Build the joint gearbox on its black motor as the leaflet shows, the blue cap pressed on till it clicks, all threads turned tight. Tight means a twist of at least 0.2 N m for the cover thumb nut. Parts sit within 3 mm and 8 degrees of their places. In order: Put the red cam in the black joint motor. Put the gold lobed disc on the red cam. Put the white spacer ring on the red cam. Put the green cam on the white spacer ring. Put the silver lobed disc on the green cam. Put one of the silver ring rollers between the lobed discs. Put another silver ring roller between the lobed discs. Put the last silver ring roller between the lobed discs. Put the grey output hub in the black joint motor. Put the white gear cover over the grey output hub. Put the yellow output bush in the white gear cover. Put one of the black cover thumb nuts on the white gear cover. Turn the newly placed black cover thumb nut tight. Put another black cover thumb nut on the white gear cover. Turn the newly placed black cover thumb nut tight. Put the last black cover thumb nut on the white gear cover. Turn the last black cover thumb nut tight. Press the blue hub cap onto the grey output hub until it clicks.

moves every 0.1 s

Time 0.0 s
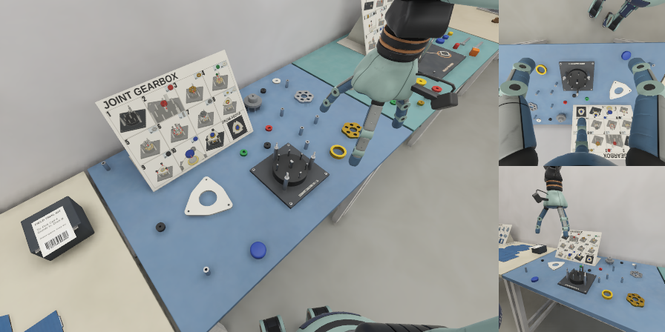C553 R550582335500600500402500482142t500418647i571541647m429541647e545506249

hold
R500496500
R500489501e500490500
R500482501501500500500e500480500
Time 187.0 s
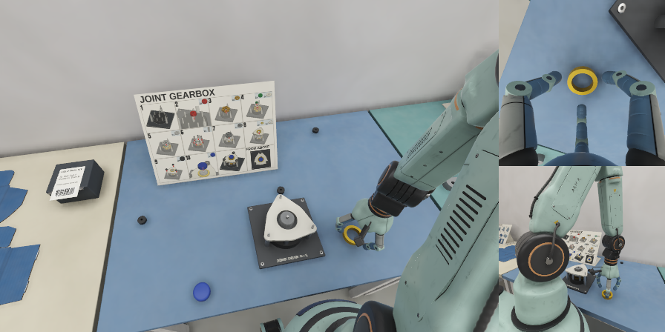C553 R574666316500600500465500594070t500457647i537521647m463521647e561520294

R501516503
R500513501
R500507500
hold
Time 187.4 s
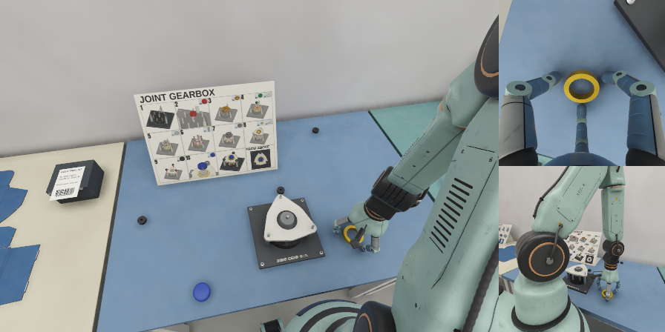C553 R574671317500600500465500594070t500457647i537521647m463521647e563524299

R500500500
Rt500506500i496498500m505498500
hold
Rt500506500i496498500
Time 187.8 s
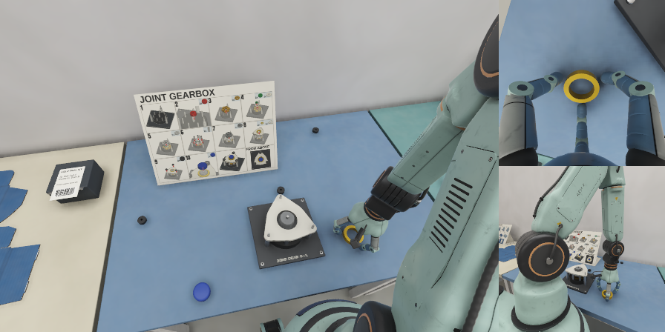C553 R574671317500600500465500594063t500461647i535520647m466520647e563524299

Rt500506500i495497500m504497500
Rt500506500m504497500
Rt500506500i495497500m504497500
Rt500507499i495497500m505497500
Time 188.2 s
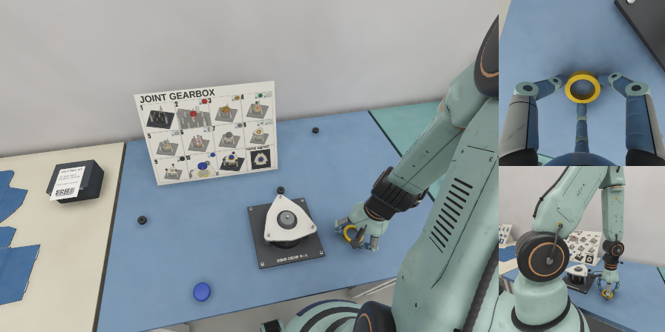C553 R574671317500600500465500594053t500467647i531518647m470517647e563524299

Rt500504499i497498499m503498499
Rt500506498i494496498m506496498
Rt500505498
hold
Rm506497498
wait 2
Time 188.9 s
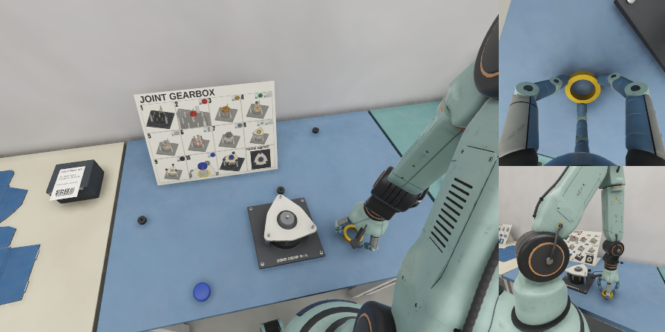C553 R574671317500600500465500594051t500468647i530518647m470517646e563524299

R500489500
R500477500
R500464499
R497456500
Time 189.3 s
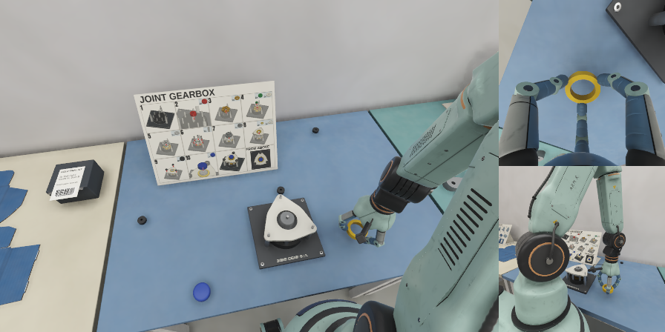C553 R574659317500600501465499594051t500468647i530517647m470517646e559518290

R487456501
R475462502
R463475503
R454486504
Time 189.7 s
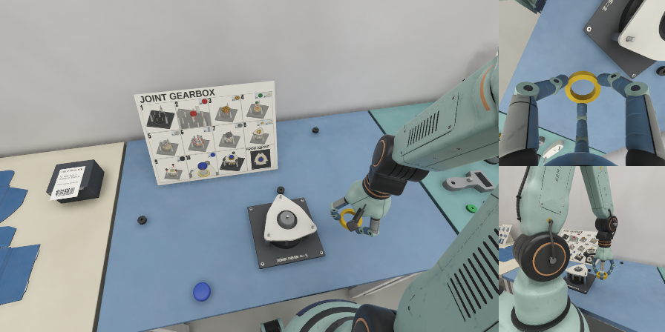C553 R561645318501600501465500594051t500468647i530517647m470517646e550510273

R450492504
R450495504
R450496504
R449496504
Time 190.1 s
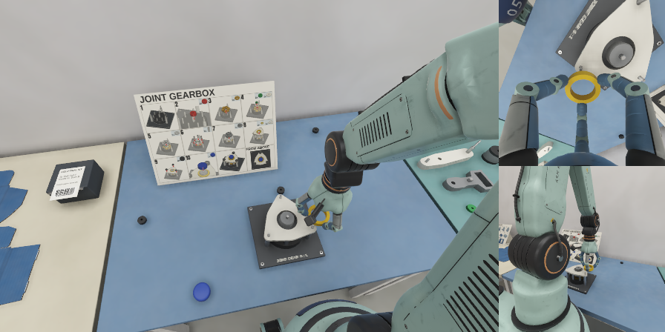C553 R539643320501600501465500594051t500468647i530517647m470517646e544509270

R451497503500500501500
R455499503
R470507502
R485514501
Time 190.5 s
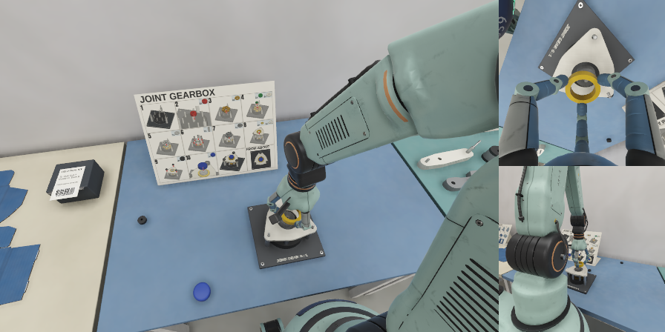C553 R524644321501600501465500594051t500468647i530517647m470517646e540510272

R494512501
R498506500
hold
hold
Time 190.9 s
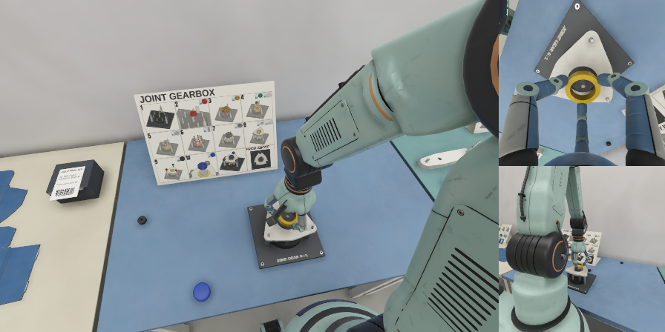C553 R523646321500600501465500594051t500468647i530517647m470517646e539511276

hold
hold
R500501500500500501500
hold
R500503500500500501500i493497498
